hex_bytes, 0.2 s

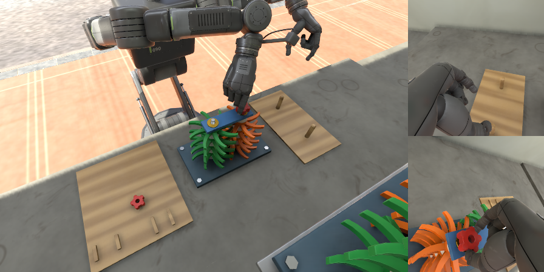R 103 425 427, 0 100 0, -29 0 -96, 16, tips 12 25 124, 16 68 125, 6 45 63, -10 43 56, -22 42 51. L 318 392 637, -23 86 -45, -89 0 46, 33, tips 15 -14 124, 15 -80 125, 7 -43 74, -10 -40 66, -21 -39 60. Base. Camera 626, -1 80 60, 100 1 0

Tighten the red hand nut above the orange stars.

7FE8198038168133B4B2881A7608087FC8948028007F98398017DD8288017E98168048057FF800800800A83800800800800800800800800800800800800800800800800800800
